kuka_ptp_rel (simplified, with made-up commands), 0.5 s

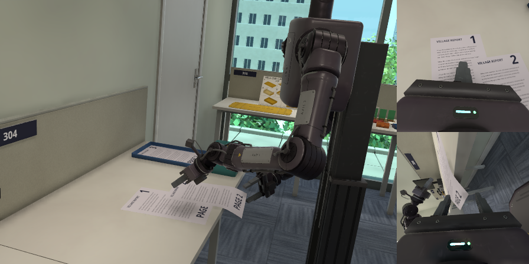R joints -42 1 20 74 -60 24 -128, 193 -165 -7, 75 56 -34, -28 -20 -94, 60. L joints 7 32 -60 100 16 -41 -144, 463 46 84, 68 -24 -69, -33 -94 0, 0. Torso joints 827. Base. Camera 305 1292 602, 7 -97 -25, -99 -10 9

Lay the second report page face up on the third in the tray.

R: PTP_REL {A1 -1.06, A2 -3.12, A3 -0.44, A4 7.07, A5 1.95, A6 -4.45, A7 3.18}
R: GRIP(14.4)
L: PTP_REL {A1 -0.03, A2 0.03, A3 -0.03, A4 0.06, A5 0.08, A6 -0.01, A7 -0.04}
L: GRIP(1.3)
